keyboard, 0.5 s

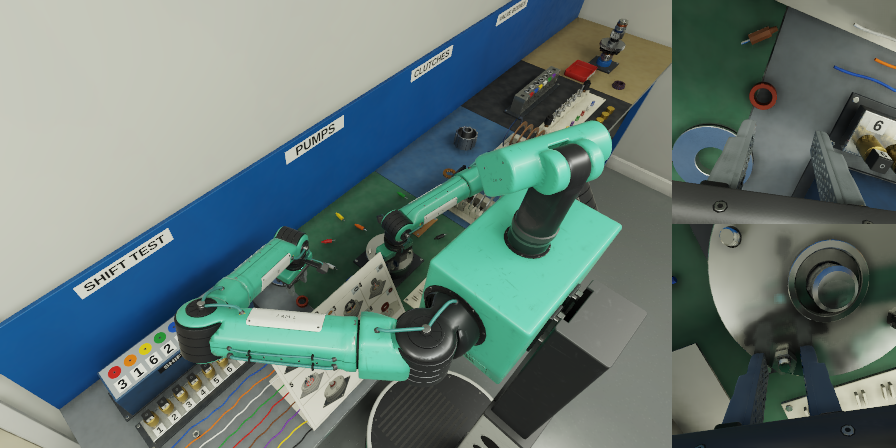R 157 1198 810, 0 100 1, 82 0 57, 27. L -137 1114 688, -1 100 0, -56 -1 -83, 45. Base. Camera 1273, -2 77 64, 100 2 0

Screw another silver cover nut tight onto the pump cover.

R> q60
